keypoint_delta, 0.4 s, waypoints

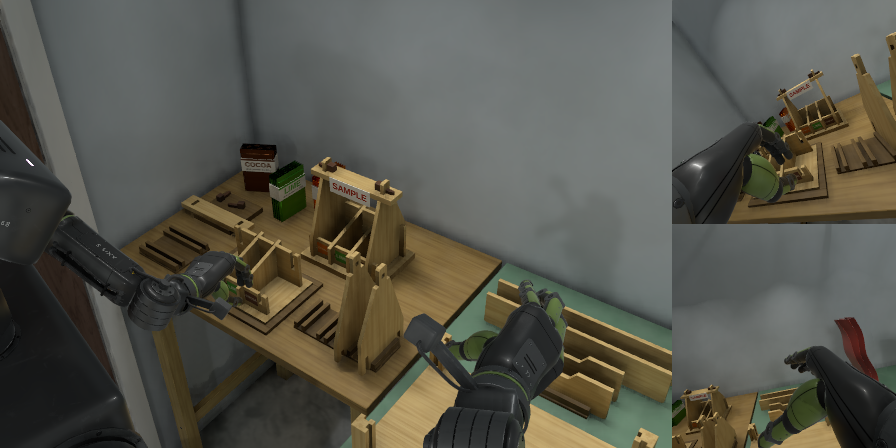R 143 581 586, -17 55 82, 84 -35 41, 96, tips 15 -12 123, 21 106 124, 4 106 125, -13 107 122, -28 104 102. L -208 892 996, 30 87 39, -29 47 -83, 20, tips 15 -29 125, 24 -64 126, 6 -64 125, -10 -40 66, -21 -39 60. Base. Camera 1027, -2 60 80, 100 4 0

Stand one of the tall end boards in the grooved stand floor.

R500500500499500500499499500 L524496466496495523528482505t500501500i500500500m500500500r500500500l500499500 B500500500
